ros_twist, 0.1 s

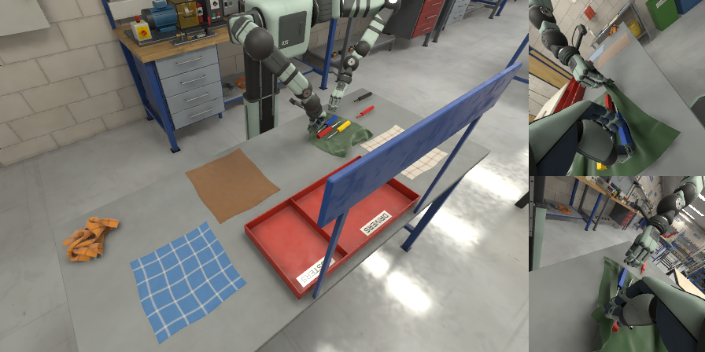R 364 -50 67, -20 -3 -98, -13 99 0, 0, tips 13 36 105, 19 44 106, 3 41 105, -11 38 102. L 308 129 67, -8 -3 -100, -45 89 1, 30, tips 12 -18 104, 17 -60 106, 4 -61 105, -10 -62 102. Base. Camera 1059 -794 770, -57 39 -72, 58 82 -1

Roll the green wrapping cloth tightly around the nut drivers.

right_twist: {linear: {x: -0.017, y: -0.002, z: -0.004}, angular: {x: 0.01, y: -0.07, z: 0.00}}
right_gripper: {position: 0.000}
right_thumb: {thumb_x: 0.000, thumb_y: 0.000, thumb_z: 0.000}
right_index: {index_x: 0.000, index_y: 0.000, index_z: 0.000}
right_middle: {middle_x: 0.000, middle_y: 0.000, middle_z: 0.000}
right_ring: {ring_x: 0.000, ring_y: 0.000, ring_z: 0.000}
left_twist: {linear: {x: -0.046, y: -0.020, z: -0.008}, angular: {x: 0.06, y: -0.19, z: 0.34}}
left_gripper: {position: 0.021}
left_thumb: {thumb_x: 0.000, thumb_y: -0.010, thumb_z: 0.000}
left_index: {index_x: 0.000, index_y: 0.015, index_z: 0.000}
left_middle: {middle_x: 0.005, middle_y: 0.019, middle_z: 0.000}
left_ring: {ring_x: 0.000, ring_y: 0.000, ring_z: 0.000}
cmd_vel: {linear: {x: 0.000, y: 0.000}, angular: {z: 0.00}}
